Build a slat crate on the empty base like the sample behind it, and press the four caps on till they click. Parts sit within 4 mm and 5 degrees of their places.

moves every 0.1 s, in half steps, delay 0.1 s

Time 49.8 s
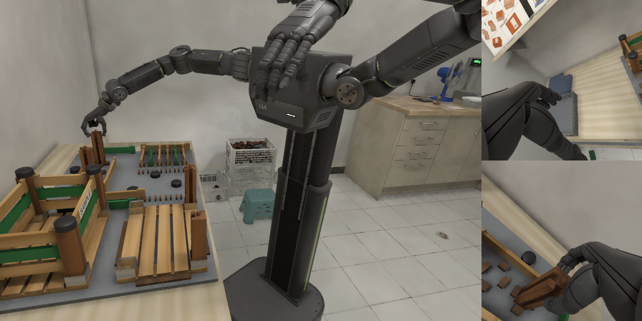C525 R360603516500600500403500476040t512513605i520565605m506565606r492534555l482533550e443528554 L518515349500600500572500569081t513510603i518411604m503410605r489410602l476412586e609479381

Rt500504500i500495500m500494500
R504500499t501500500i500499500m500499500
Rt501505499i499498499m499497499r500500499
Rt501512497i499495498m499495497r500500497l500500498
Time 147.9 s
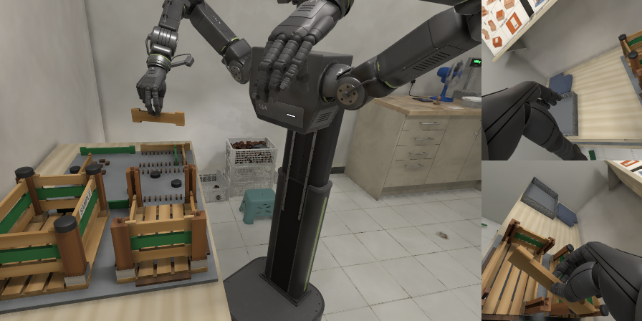C525 R447552437501600500482500402004t512531605i520548605m505548605r492536547l482535543e452476528 L518515349500600500572500569081t513510603i518411604m503410605r489410602l476412586e609480381

R451472551500516500500e509512555
R440468567500522500500
R433466581500524502500
R433468591500526502500e523528583
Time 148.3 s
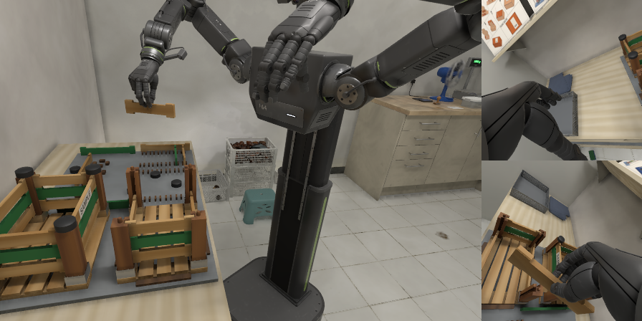C525 R438547446501600500473500404004t512531605i520548605m505548605r492536547l482535543e454478536 L518515349500600500572500569081t513510603i518411604m503410605r489410602l476412586e609480381

R437474601502526502500e526534587
R446486605502526500500e527548591
R461502600502520500500e515580593
R481516577e492618581
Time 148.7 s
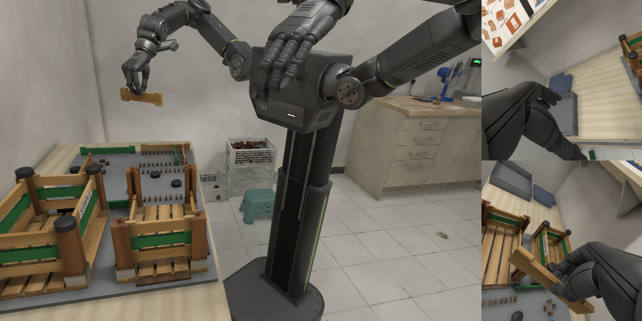C525 R428544462501600500459500409004t512531605i520548605m505548605r492536547l482535543e458484552 L518515349500600500572500569081t513510603i518411604m503410605r489410602l476412586e609479381

R499524547502502502500e469650557
R510526518502494502500e453668528
R511520506e452672504
R511512502e460658486 Le498498500
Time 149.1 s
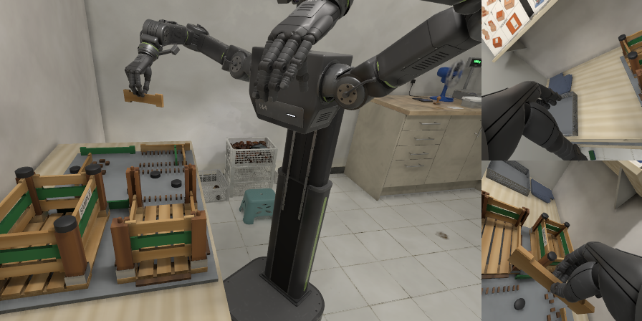C525 R427547470500600500458500409004t512531605i520548605m505548605r492536547l482535543e454507563 L518515349500600500572500569081t513510603i518411604m503410605r489410602l476412586e609480381

R512508498500496500500e471612479
R520508490500492500500e482552483
R527512482502486502500e489516486 Le500496500
R534516475502480502500e486508482 Le496498501
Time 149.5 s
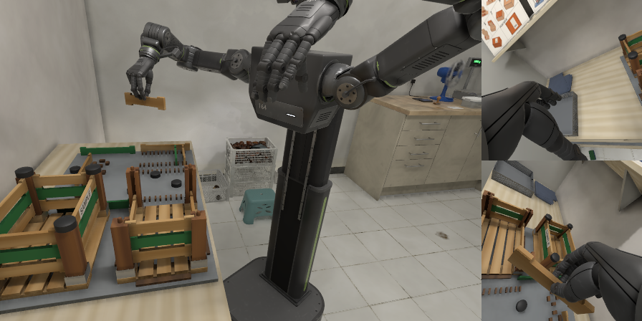C525 R429549468501600500461500408004t512531605i520548605m505548605r492536547l482535543e449527561 L518515349500600500572500569081t513510603i518411604m503410605r489410602l476412586e609479381

R540516465500474500500e478514474
R548514456500470500500e472518463
R555510448500464500500e469512455 Le500496500
R562506443500460500500e467504449 Le500496502
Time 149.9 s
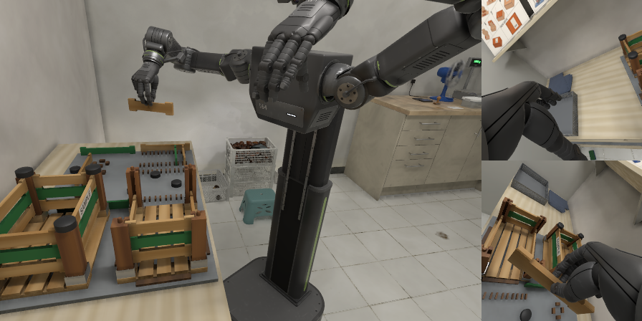C525 R435552462500600501475501403004t512531605i520548605m505548605r492536547l482535543e446529557 L518515349500600500572500569081t513510603i518411604m503410605r489410602l476412586e609479381

R566504442498456500500e465496448
R567500446498456500500e468490445
R563498450500456500500e471486447 Le496500501
R559494457500460498500e474482450
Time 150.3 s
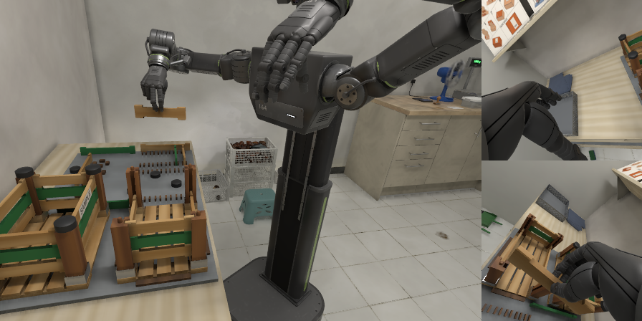C525 R446553452500600500500500400004t512531605i520548605m505548605r492536547l482535543e440529548 L518515349500600500572500569081t513510603i518411604m503410605r489410602l476412586e609479382

R552496465500464498500e481480457 Le496498499
R542496475500470500500e487480468
R531496483500476500500e491480473
R523496491500484500500
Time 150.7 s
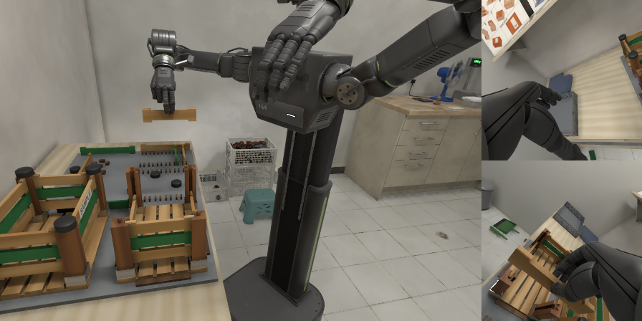C525 R454553446500600501520501402004t512531605i520548605m505548605r492536547l482535543e437526541 L518515349500600500572500569081t513510603i518411604m503410605r489410602l476412586e609479382

Rt503512496i498493498m500494497
hold
hold
R494522493498500498500
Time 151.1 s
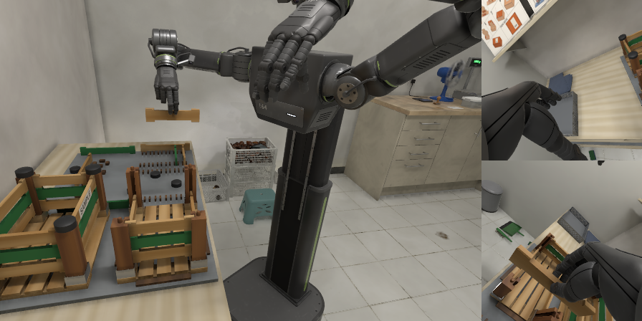C525 R456552446500600501525501403005t513531605i520548605m505548605r492536547l482535543e436524539 L518515349500600500572500569081t513510603i518411604m503410605r489410602l476412586e609479382

R487546484
R476576474
R469596469498500500500
R467610468498500500500
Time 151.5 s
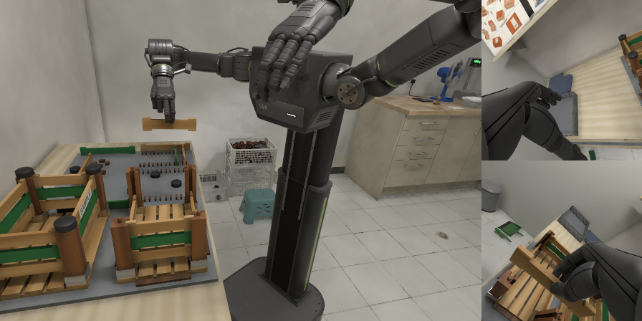C525 R453561442501600500526500403005t513531605i520548605m505548605r492536547l482535543e436527538 L518515349500600500572500569081t513510603i518411604m503410605r489410602l476412586e609479382

R467612470
R477602478
R487584488e498522488
R495554497e499510494
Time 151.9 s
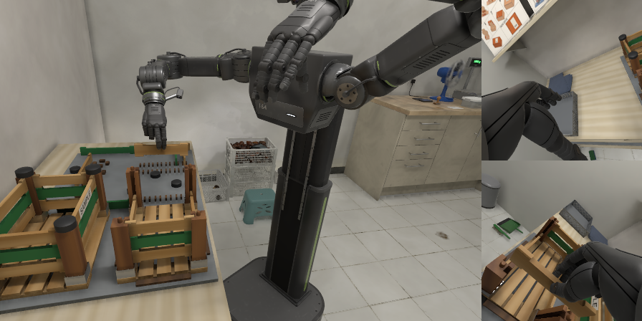C525 R448579437501600499526499403005t513531605i520548605m505548605r492536547l482535543e435533534 L518515349500600500572500569081t513510603i518411604m503410605r489410602l476412586e609479382

Re500504498
R500506502498500500500
R502500502
hold
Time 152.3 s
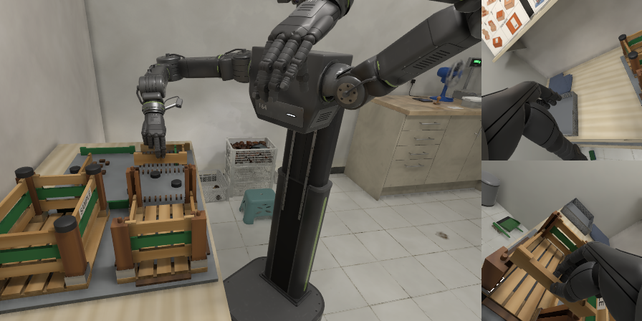C525 R447584437501600499526499403005t513531605i520548605m505548605r492536547l482535543e435535534 L518515349500600500572500569081t513510603i518411604m503410605r489410602l476412586e609479382

Rt501512496
hold
hold
R502502500502498498500
R500508500504496497500
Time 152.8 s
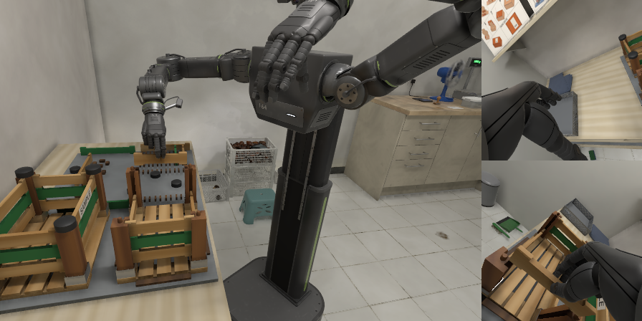C525 R447584437501600498526498403005t513531605i519548605m505548605r492536547l482535543e435535534 L518515349500600500572500569081t513510603i518411604m503410605r489410602l476412586e609479382

R500514500
R502516500
R502516502
R502518502
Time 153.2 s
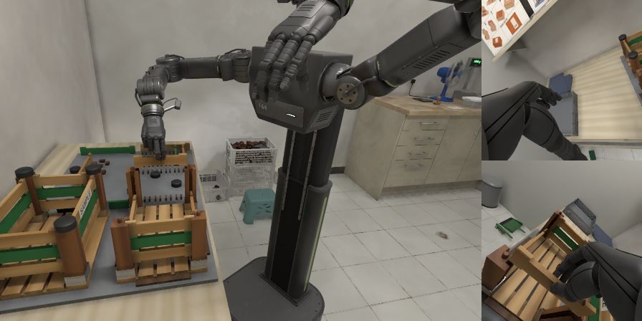C525 R447586437502600500527499404005t513531605i519548605m505548605r492536547l482535543e435536533 L518515349500600500572500569081t513510603i518411604m503410605r489410602l476412586e609479382

R500520502
R500522502
R500518502
hold
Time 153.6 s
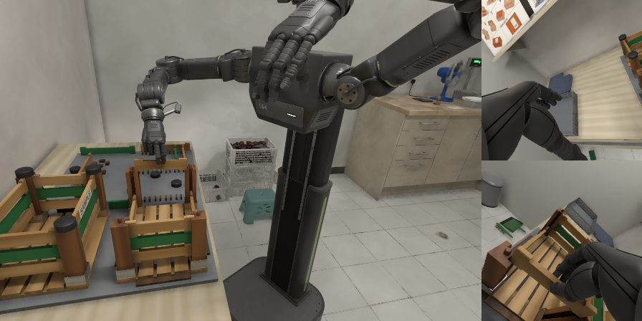C525 R447589437502600500527499404005t513531605i519548605m505548605r492536547l482535543e435537532 L518515349500600500572500569081t513510603i518411604m503410605r489410602l476412586e609479382

hold
hold
hold
R502530502500500498500
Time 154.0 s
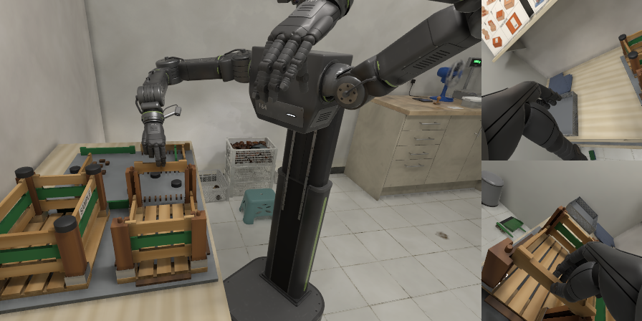C525 R447591437502600500527499404005t513531605i519548605m505548605r492536547l482535543e435538532 L518515349500600500572500569081t513510603i518411604m503410605r489410602l476412586e609479382

R502564502
R502590502502500498500
R500596502
R500598502
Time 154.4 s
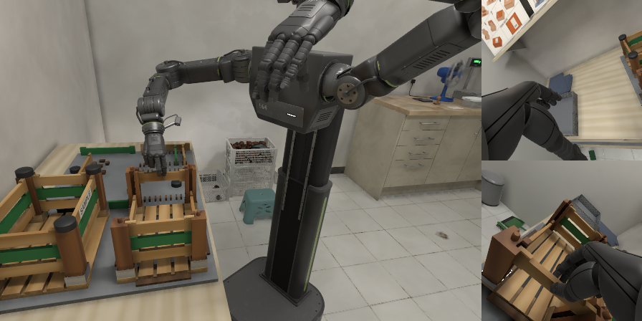C525 R447601437503600501527500404005t513531605i519548605m505548605r492536547l482535543e435541531 L518515349500600500572500569081t513510603i518411604m503410605r489410602l476412586e609479382

R500594502e504536479
R502572502e503526483
R502548502t500509497i499495498m500496499e502516487
R502524502t500503499i500498499m500499499
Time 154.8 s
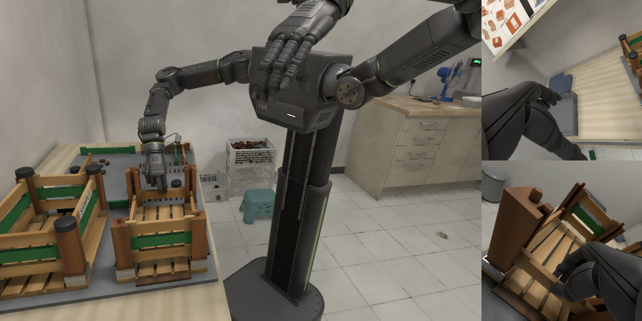C525 R447615437504600501527500404005t513531605i519548605m505548605r492536547l482535543e436547528 L518515349500600500572500569081t513510603i518411604m503410605r489410602l476412586e609479382

Rt500499500i500501500m500501500
R500502502t500499500
Rt500498500i500502500m500502500
Rt500498500i500503500m500503500
Rt500495500i500505500m500505500r500499501l500500501
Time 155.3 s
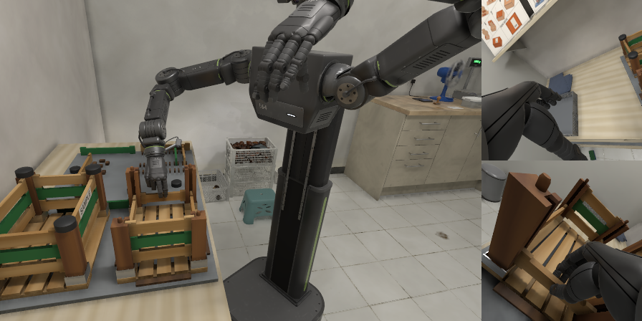C525 R447618437503600501527500404008t513529605i520550605m505549605r492536547l482535543e436548528 L518515349500600500572500569081t513510603i518411604m503410605r489410602l476412586e609479382

Rt500496500i500504500
Rr500500504l500498504
Rr500499504l500499503
Rr500499506l501499505
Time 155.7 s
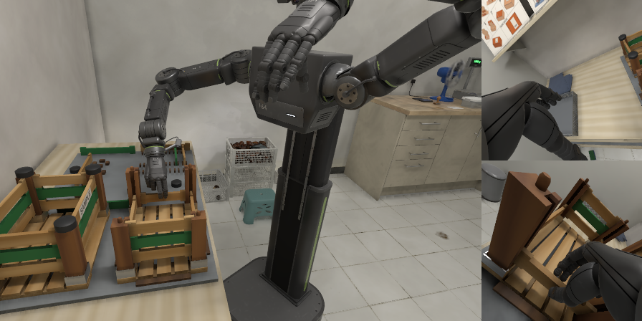C525 R447618437503600501527500404017t513525605i520554605m505554605r492535548l481534544e436548528 L518515349500600500572500569081t513510603i518411604m503410605r489410602l476412586e609479382

hold
Rr500499504l501499503
Rr500500502l500500501
Rl500500501
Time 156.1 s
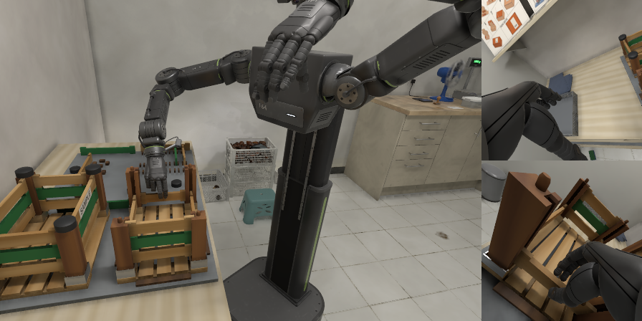C525 R447618437503600501527500404017t513524605i520554605m505554605r492534555l482533549e436548528 L518515349500600500572500569081t513510603i518411604m503410605r489410602l476412586e609479382

Rl500500501
hold
R502484502
R501458504500502500500
R499448525500510500500
R495462558500524500500
